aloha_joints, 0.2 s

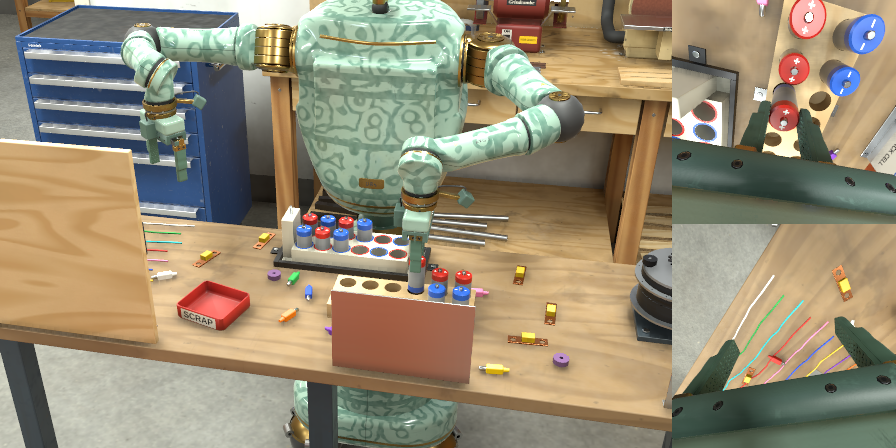R joints 119 89 -107 124 -125 115 -145, 349 -411 177, 0 0 -100, 62 78 0, 110. L joints 94 33 -96 94 118 -99 2, 501 151 100, 0 0 -100, 100 0 0, 31. Torso joints 341. Base. Camera 1828 294 917, -85 -19 -49, -21 98 -1
[1.648, 0.579, -1.679, 1.645, 2.063, -1.734, 0.032, 0.28, 2.076, 1.551, -1.874, 2.165, -2.179, 2.007, -2.524, 1.00, 0.341, 0.000, 0.000, 0.000]

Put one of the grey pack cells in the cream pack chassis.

[1.754, 0.582, -1.672, 1.673, 2.194, -1.813, 0.085, 0.19, 2.076, 1.551, -1.874, 2.164, -2.179, 2.006, -2.524, 1.00, 0.341, 0.000, 0.000, 0.000]
